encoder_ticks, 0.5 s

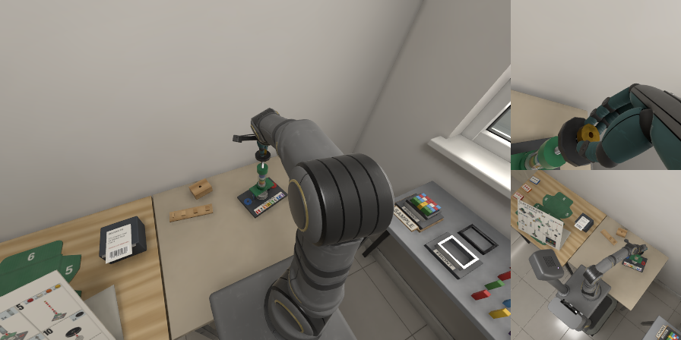R joints -20 1 -32 116 -23 28 38, 486 -110 265, 3 2 -100, 84 -54 2, 17, tips 12 24 104, 18 54 106, 4 54 105. Torso joints 579. Base. Camera 12 126 750, 62 -27 -74, -40 -92 0
1822,2059,1686,3369,1789,2372,2485,17,12,24,104,18,54,106,4,54,105,579,0,0,2048

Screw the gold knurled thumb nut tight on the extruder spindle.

1743,2291,1674,3115,1712,2832,3194,2,15,43,98,17,40,101,3,47,103,579,0,0,2048
